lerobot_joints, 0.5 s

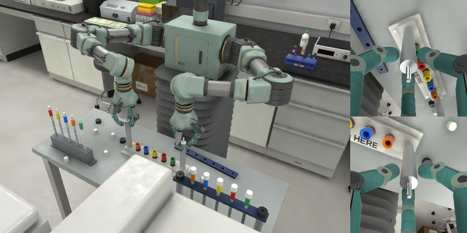R joints 102 25 -100 106 -112 99 -34, 465 -81 153, 0 0 -100, -14 -99 0, 28, tips 0 -22 147, 19 11 147, -19 11 147. L joints 97 39 -95 110 -119 107 43, 468 175 153, 0 0 -100, 99 13 0, 28, tips 0 22 147, 19 -11 146, -19 -11 146. Torso joints 336. Base. Camera 1181 557 831, -71 -42 -57, -51 86 1
{"right_j1.pos": 101.7, "right_j2.pos": 25.3, "right_j3.pos": -100.1, "right_j4.pos": 105.5, "right_j5.pos": -111.7, "right_j6.pos": 99.0, "right_j7.pos": -33.8, "right_grip.pos": 19, "right_thumb_x.pos": 0.0, "right_thumb_y.pos": -21.6, "right_thumb_z.pos": 146.6, "right_index_x.pos": 18.7, "right_index_y.pos": 11.3, "right_index_z.pos": 146.6, "right_middle_x.pos": -19.2, "right_middle_y.pos": 10.6, "right_middle_z.pos": 146.6, "left_j1.pos": 97.5, "left_j2.pos": 39.2, "left_j3.pos": -94.5, "left_j4.pos": 109.6, "left_j5.pos": -118.9, "left_j6.pos": 107.2, "left_j7.pos": 43.3, "left_grip.pos": 19, "left_thumb_x.pos": 0.0, "left_thumb_y.pos": 21.6, "left_thumb_z.pos": 146.7, "left_index_x.pos": 18.9, "left_index_y.pos": -11.2, "left_index_z.pos": 146.5, "left_middle_x.pos": -18.6, "left_middle_y.pos": -11.3, "left_middle_z.pos": 146.5, "t1.pos": 335.8, "forward.pos": 0.0, "left.pos": 0.0, "turn_left.pos": 0.0}

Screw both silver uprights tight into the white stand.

{"right_j1.pos": 106.3, "right_j2.pos": 24.3, "right_j3.pos": -106.5, "right_j4.pos": 105.4, "right_j5.pos": -105.6, "right_j6.pos": 92.1, "right_j7.pos": -103.1, "right_grip.pos": 19, "right_thumb_x.pos": 0.0, "right_thumb_y.pos": -21.2, "right_thumb_z.pos": 146.2, "right_index_x.pos": 18.8, "right_index_y.pos": 10.7, "right_index_z.pos": 146.0, "right_middle_x.pos": -18.9, "right_middle_y.pos": 9.9, "right_middle_z.pos": 146.6, "left_j1.pos": 90.5, "left_j2.pos": 39.1, "left_j3.pos": -84.8, "left_j4.pos": 109.7, "left_j5.pos": -127.4, "left_j6.pos": 117.1, "left_j7.pos": 110.5, "left_grip.pos": 20, "left_thumb_x.pos": 0.0, "left_thumb_y.pos": 21.8, "left_thumb_z.pos": 146.8, "left_index_x.pos": 18.2, "left_index_y.pos": -11.4, "left_index_z.pos": 146.3, "left_middle_x.pos": -18.8, "left_middle_y.pos": -11.3, "left_middle_z.pos": 146.4, "t1.pos": 335.8, "forward.pos": 0.0, "left.pos": -0.1, "turn_left.pos": 0.0}
